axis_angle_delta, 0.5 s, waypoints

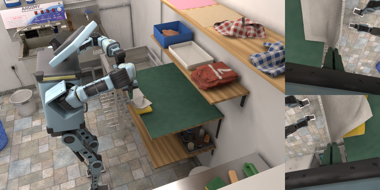R 404 -98 1032, -1 -13 -99, 100 -1 -1, 3. L 406 170 1021, -1 0 -100, -100 2 1, 3. Base. Camera 152 -1346 2092, 20 74 -64, 95 -30 -5

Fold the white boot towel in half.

right position: 1.6 0.5 -2.1; rotation: 0.13 0.99 0.01 3.1; gripper: 0.3
left position: 1.4 0.4 -2.5; rotation: 0.12 0.99 -0.01 3.5; gripper: 0.0
base: 0.0 0.0 0.0
